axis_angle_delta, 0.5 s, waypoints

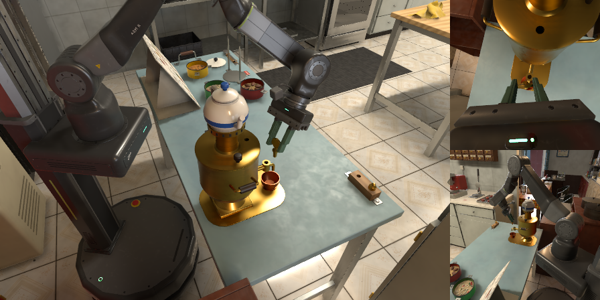R 598 -18 185, -31 -33 -89, -73 68 0, 32. Camera 567 -629 722, -14 72 -68, 99 15 -4

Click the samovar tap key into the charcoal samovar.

position: -2.2 -0.5 -1.0; rotation: 0.00 0.00 -1.00 15.1; gripper: 2.1
